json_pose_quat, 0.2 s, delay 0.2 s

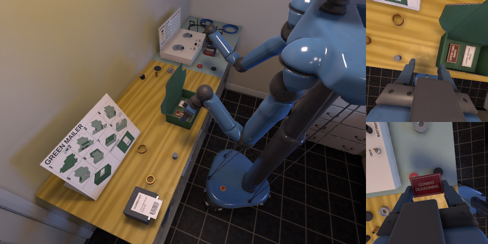R 541 -508 171, 2 -34 -94, -100 -4 0, 76. L 457 201 214, 41 0 -91, 1 -100 0, 60. Base. Camera 225 821 1003, 22 -58 -79, -92 -39 3
{"right": {"position": [0.541, -0.508, 0.171], "rotation": [0.121, 0.711, -0.681, 0.126], "gripper": 0.076}, "left": {"position": [0.457, 0.201, 0.214], "rotation": [0.001, 0.978, 0.007, 0.209], "gripper": 0.060}, "base": [0.000, 0.000, 0.000]}

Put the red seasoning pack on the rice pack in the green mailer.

{"right": {"position": [0.537, -0.421, 0.160], "rotation": [0.098, 0.802, -0.572, 0.141], "gripper": 0.073}}
